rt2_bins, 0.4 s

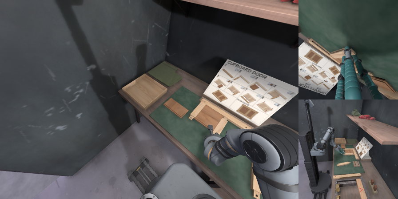R 466 92 858, 69 0 -73, -73 -1 -69, 31. Base. Camera -9 221 1589, 43 43 -80, 71 -71 0

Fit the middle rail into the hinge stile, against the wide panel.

0 130 128 128 128 128 128 216 128 128 128
